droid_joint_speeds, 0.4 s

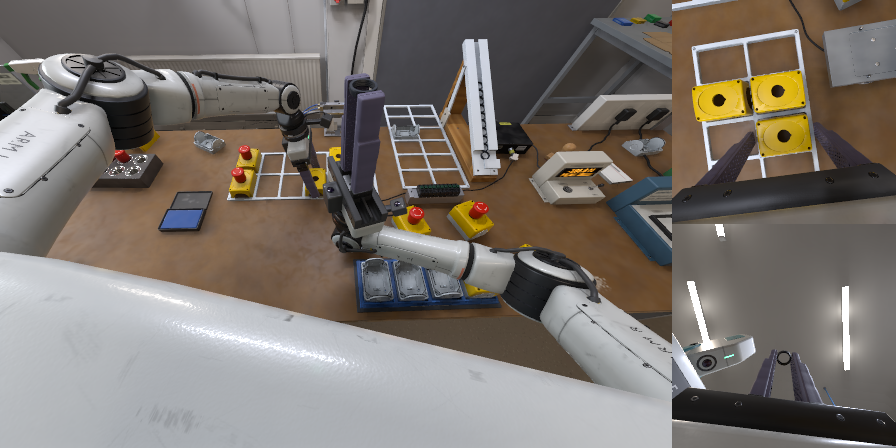R joints 53 6 -92 83 -126 -99 -141, 363 38 426, 1 1 100, 87 50 -1, 25. L joints 88 24 -116 54 115 -60 -53, 609 186 29, 5 -19 -98, -97 -24 0, 108. Torso joints 370. Base. Head 13 57. Camera 138 15 545, 53 12 -84, 22 -98 0

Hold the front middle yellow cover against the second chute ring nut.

[0.00, 0.00, 0.00, 0.00, 0.00, 0.00, 0.00, 0.88, 0.00, 0.00, 0.00, 0.00, 0.00, 0.00, 0.00, 0.37, 0.000, 0.000, 0.000, 0.000, 0.00, 0.00]
